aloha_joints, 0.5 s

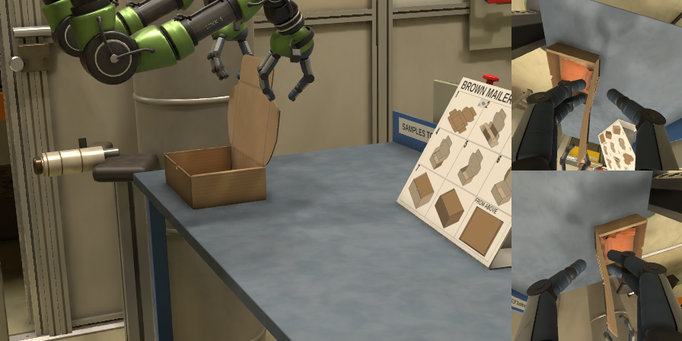R joints 3 8 108 8 -82 -163, 543 -191 248, -10 31 -95, -97 20 16, 30, tips 0 -24 145, 12 23 146, -12 24 146. L joints 0 12 102 10 -81 -166, 564 157 248, -13 -30 -94, 98 8 -16, 30, tips 0 24 145, 12 -24 146, -12 -23 147. Torso joints 784. Base. Camera -191 -1828 536, 37 90 -25, 92 -39 -4
[-0.004, 0.205, 1.788, 0.181, -1.422, -2.904, 0.24, 0.000, 0.024, 0.145, 0.012, -0.024, 0.146, -0.012, -0.023, 0.147, 0.059, 0.136, 1.878, 0.140, -1.435, -2.849, 0.24, 0.000, -0.024, 0.145, 0.012, 0.023, 0.146, -0.012, 0.024, 0.146, 0.784, 0.000, 0.000, 0.000]

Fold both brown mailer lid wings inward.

[-0.029, 0.168, 1.729, 0.170, -1.324, -2.897, 0.13, 0.000, 0.017, 0.144, 0.012, -0.019, 0.146, -0.012, -0.017, 0.145, 0.032, 0.099, 1.817, 0.127, -1.335, -2.836, 0.17, 0.000, -0.019, 0.145, 0.012, 0.018, 0.146, -0.012, 0.020, 0.146, 0.784, 0.000, 0.000, 0.000]
